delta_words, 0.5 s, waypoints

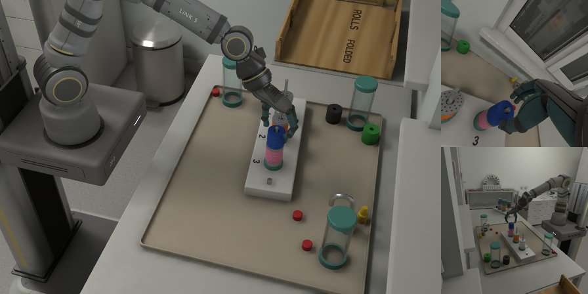R 127 811 887, 0 100 0, 81 0 -59, 43, tips 12 11 105, 20 67 105, 6 67 106. Base. Camera 969, 0 70 71, 100 0 0

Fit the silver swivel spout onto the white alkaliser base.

R right 60 up 30 near 60 tipnear 9 cw 13 tipright 10 close 13t500505500i500495500m500495500 B501499500
